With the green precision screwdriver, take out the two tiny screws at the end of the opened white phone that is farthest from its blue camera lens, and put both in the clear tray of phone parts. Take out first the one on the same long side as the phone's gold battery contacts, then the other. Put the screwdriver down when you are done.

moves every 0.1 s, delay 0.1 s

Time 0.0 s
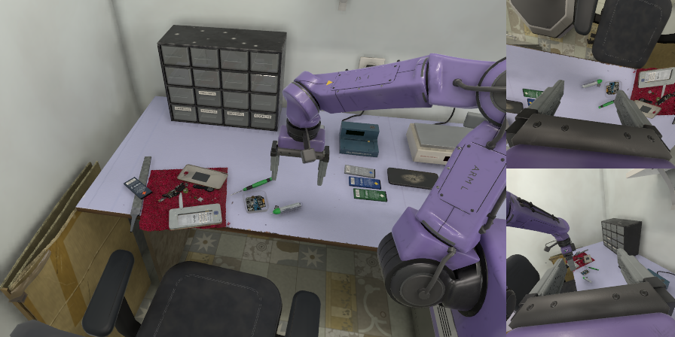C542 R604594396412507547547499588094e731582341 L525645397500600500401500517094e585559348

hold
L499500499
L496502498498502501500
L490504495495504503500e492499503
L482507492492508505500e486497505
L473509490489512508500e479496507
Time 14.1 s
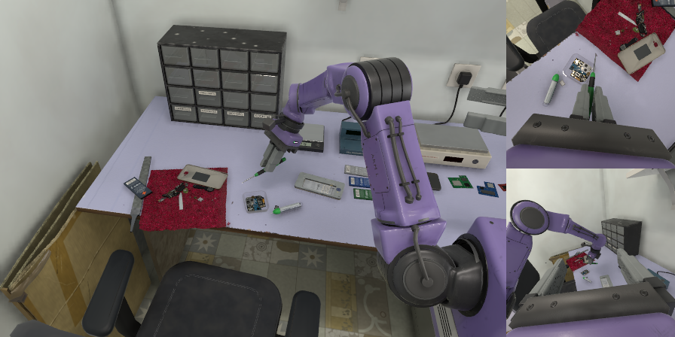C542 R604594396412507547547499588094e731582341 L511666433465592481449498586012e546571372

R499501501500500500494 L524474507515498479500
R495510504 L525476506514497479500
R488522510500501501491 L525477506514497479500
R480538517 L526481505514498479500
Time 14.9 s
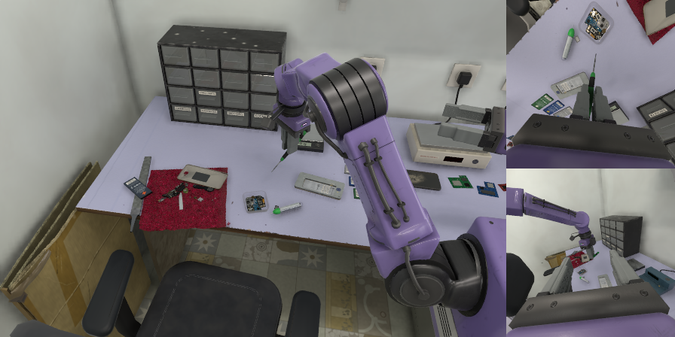C542 R595611404413505548548499588060e723598360 L527653436510599512443496582012e529566351

R468561528501502502490 L528493501514498479500e530483493
R469562528501503503500e466561531 L529493502515497479500e531485495
R469562528501503503491 L528493501515497479500e526488496
R467561528 L528494501515497479500e520491497
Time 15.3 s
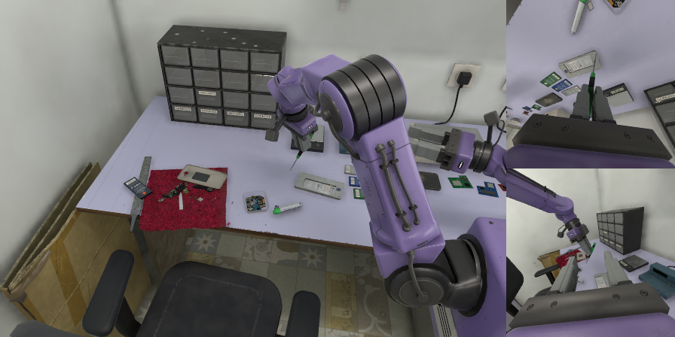C542 R585630413414503550550500586040e713617372 L536651436531591526441497580012e538561349

R465559529501502502496 L528494501515497479500e514494498
R459553531 L529494501515497479500e509496499
R455545533 L528494501515497480500e504498499
R455532530 L525494501513498482500e500500500
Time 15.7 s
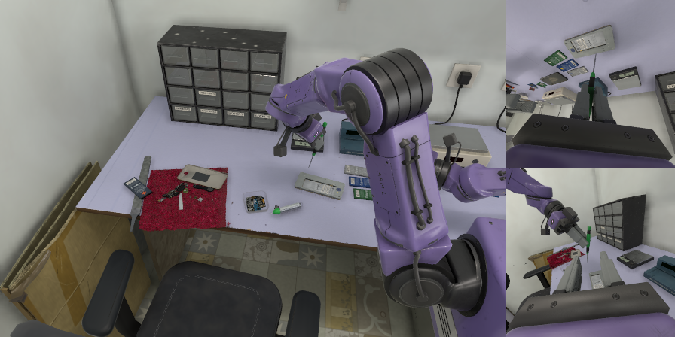C542 R574648423415500552552500585036e699635376 L545649436550576541437499578012e542559349

R461521525500501500500 L519495501511498485500e497501500
R474511516 L513496501507499490500e497501500
R487505509 L507498500
hold
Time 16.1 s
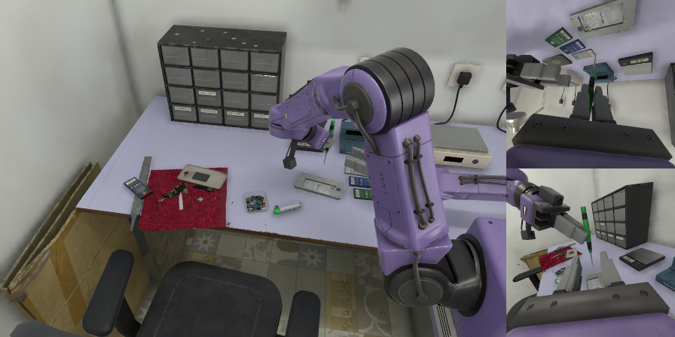C542 R562655431415500552552500585036e687642376 L551647437560563550436500577012e541559349

hold
hold
hold
R496499502
R491499505
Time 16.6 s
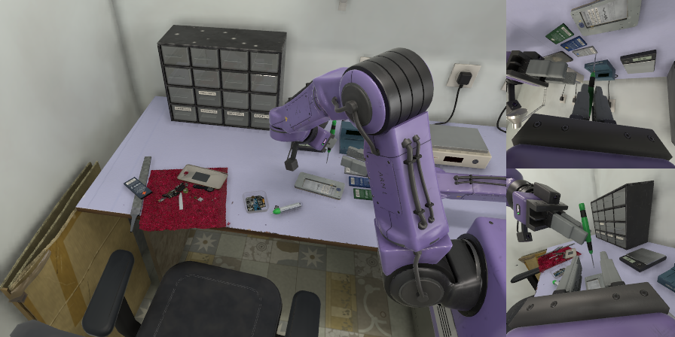C542 R562655431415500553553500585036e687642376 L551647437560562550436500577012e541559349

R484499509
R478499513
R475499515
R475499515
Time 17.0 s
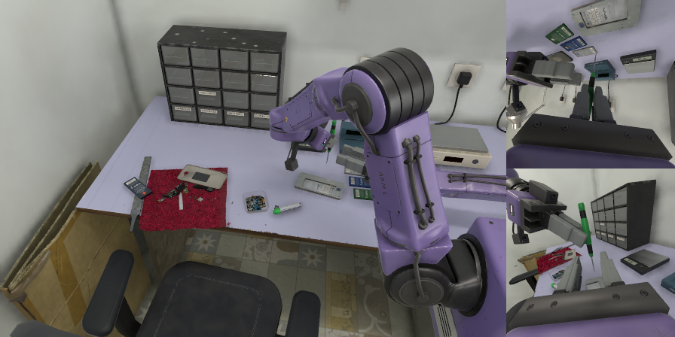C542 R557654434415500553553500585036e680643376 L551647437560562550436500577012e541559349

R478499513
R483499510
R489500507
hold
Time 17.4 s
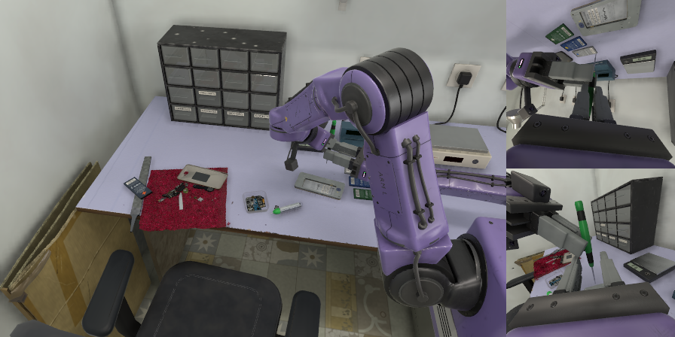C542 R550654438415500553553500585036e672645374 L551647437560562550436500577012e541559349

hold
hold
hold
R500499500500500500464
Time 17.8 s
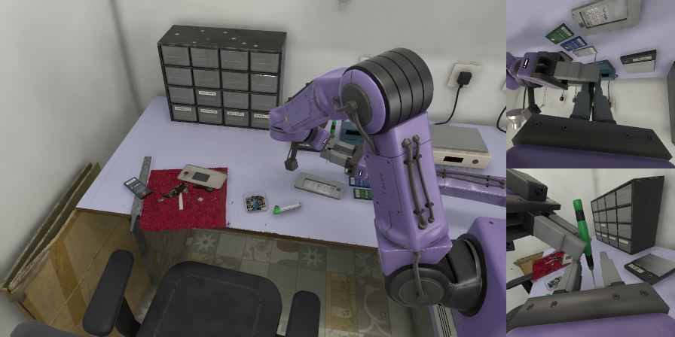C542 R549654439415500553553500585036e671645374 L551647437560562550436500577012e541559349

hold
hold
hold
hold
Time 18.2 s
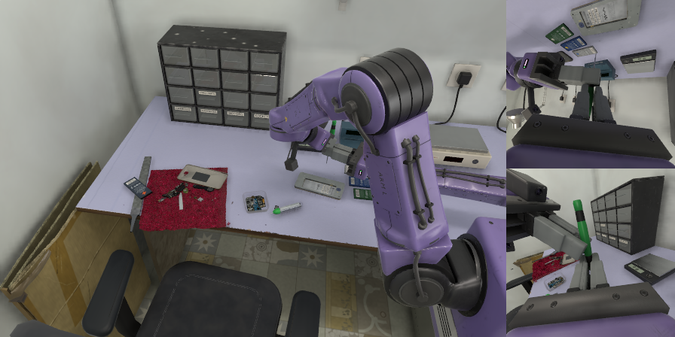C542 R549654439415500553553500585009e671645374 L551647437560562551436500577012e541559349

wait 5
L500500500500500500510
L500500500500500500509
hold
hold
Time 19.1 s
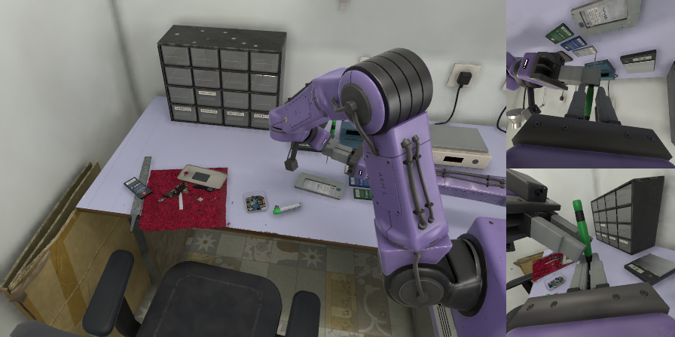C542 R549654439415500553553500585009e671645374 L551647437560562551436500577021e541559349

L500500500498500502500
L501500500496500505500e518497506
L501500500493500509500e534495511
L502501500489500513500
L502501500487500515500e551497515
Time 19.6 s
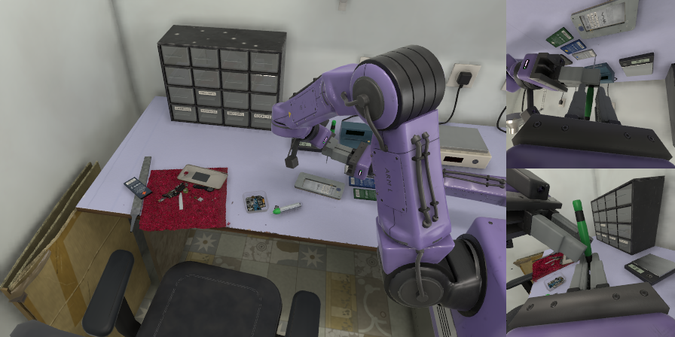C542 R549654439415500553553500585009e671645374 L551648437555569547436500577021e549558351

L501501500485500517500
L501501500485500517500
L500501500485500518500
L501501500485500518500
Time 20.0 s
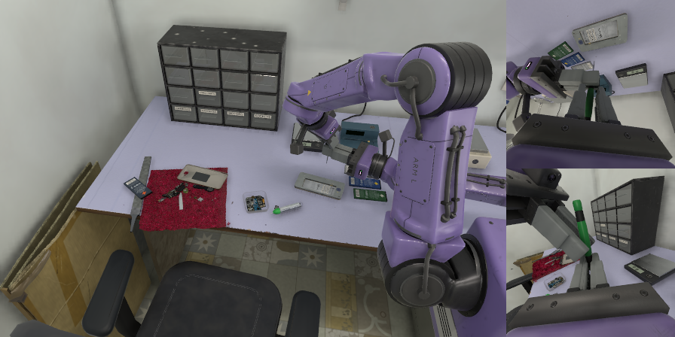C542 R549654439415500553553500585009e671645374 L552648437541584534436500577021e564558355

L501501500485500518500
L501501500485500518500
L501501500485500517500
L500501500485500518500
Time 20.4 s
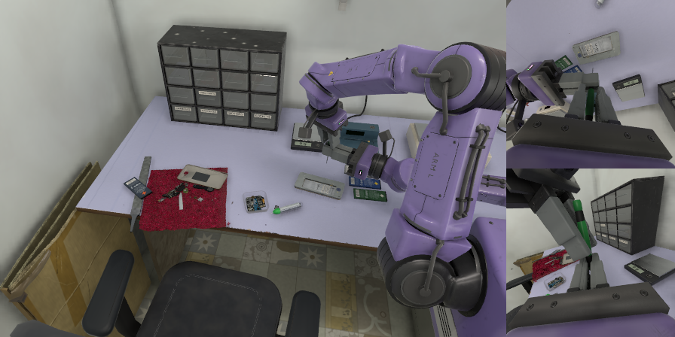C542 R549654439415500553553500585009e671645374 L552648437523595520436500577021e576562359

L501501500485500517500e524514515
L501501501486500516500e517512513
L501501501488500514500
L500500500491500511500e506507508
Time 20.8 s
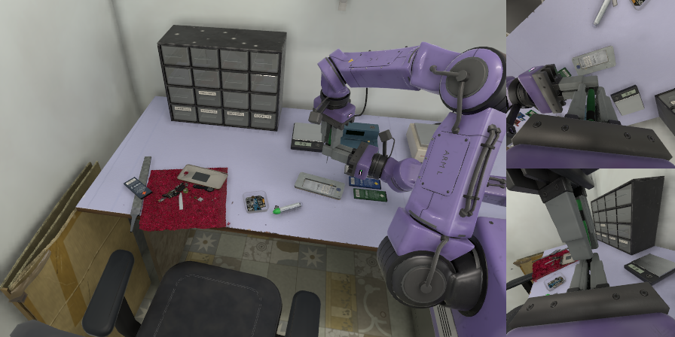C542 R549654439415500553553500585009e671645374 L552649437506600505436500577021e583565363

hold
hold
R500500499
L500500500
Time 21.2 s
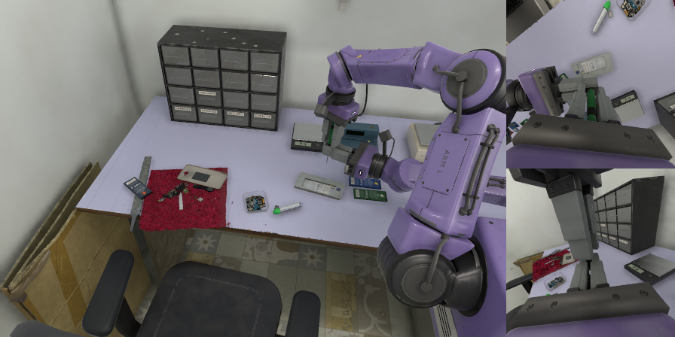C542 R549654439415500553553500585009e671645374 L552649437500600500436500577021e584566364

L500500500500500500479
hold
hold
hold
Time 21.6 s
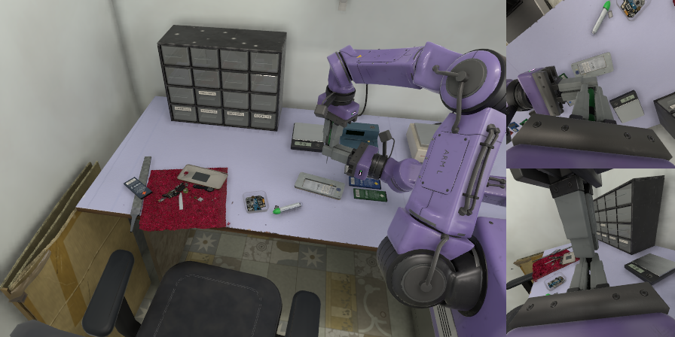C542 R549654439415500553553500585008e671645374 L552649437499600500436500577012e584566364

hold
hold
hold
hold
R501500500500500500528
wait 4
R500499500
hold
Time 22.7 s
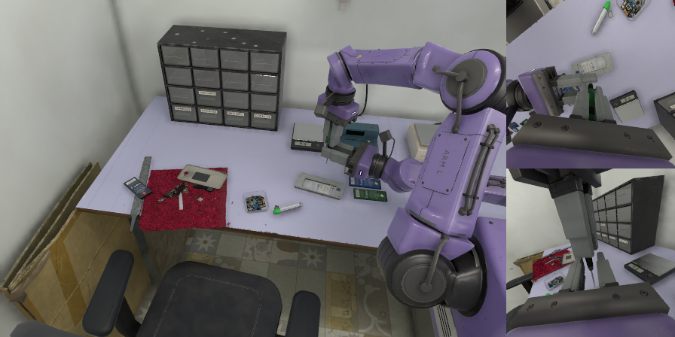C542 R549654439415500553553500585037e671645374 L552649437500600500436500577012e584566364

hold
R503500498500500500503
R510500494
R519501489500500500508
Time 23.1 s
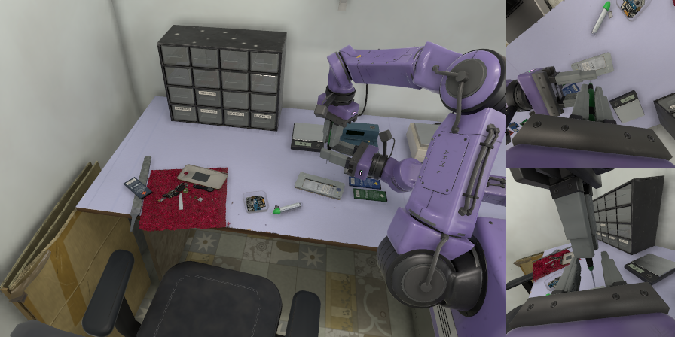C542 R550654439415500553553500585039e672644374 L552649437500600500436500577012e584566364

R528501483
R531505481498499497510
R527513482496497491500
R519522486493495485508 L498502501
